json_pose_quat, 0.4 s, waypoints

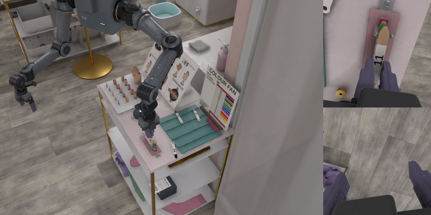R 526 -261 696, 0 0 -100, 0 -100 0, 94. L 444 589 859, 0 0 -100, 86 -51 0, 13. Base. Camera 1297 1163 2097, -60 -36 -71, -51 86 0
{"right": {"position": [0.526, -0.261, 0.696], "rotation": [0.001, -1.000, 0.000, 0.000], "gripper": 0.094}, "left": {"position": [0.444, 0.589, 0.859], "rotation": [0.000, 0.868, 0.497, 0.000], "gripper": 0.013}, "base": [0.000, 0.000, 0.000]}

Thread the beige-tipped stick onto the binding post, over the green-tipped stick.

{"right": {"position": [0.526, -0.261, 0.697]}, "left": {"position": [0.444, 0.589, 0.839], "rotation": [-0.003, 0.865, 0.501, 0.003], "gripper": 0.000}}
